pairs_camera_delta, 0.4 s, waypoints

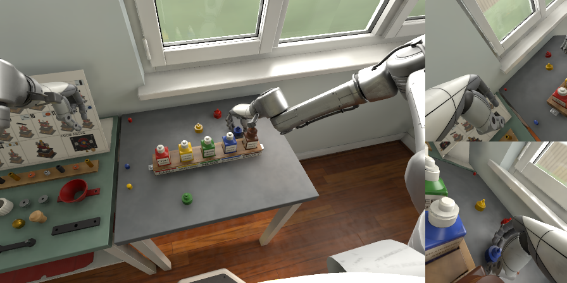R 101 -48 854, 0 63 78, -68 -57 46, 42, tips 14 22 134, 25 81 135, 7 80 135, -11 44 71. L -358 -57 565, 0 63 78, 2 78 -63, 13, tips 15 -30 134, 16 -71 135, 7 -47 80, -11 -44 71. Base. Head -13 51. Camera 656, 0 -63 -78

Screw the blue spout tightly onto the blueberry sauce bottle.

R: position x=+0 y=+1 z=+2 rotation rx=+0.1 ry=+0.0 rz=+0.0 grip=-11 thumb thumb_x=+0 thumb_y=+5 thumb_z=-1 index index_x=+0 index_y=-3 index_z=+0 middle middle_x=+0 middle_y=-3 middle_z=+0 ring ring_x=+0 ring_y=+0 ring_z=+0 | L: position x=+0 y=+0 z=+0 rotation rx=+0.0 ry=+0.1 rz=-0.1 grip=+1 thumb thumb_x=+0 thumb_y=+0 thumb_z=+0 index index_x=+1 index_y=+1 index_z=+0 middle middle_x=+0 middle_y=+0 middle_z=+0 ring ring_x=+0 ring_y=+0 ring_z=-1 | base forward=+0 left=+0 turn_left=+0.0
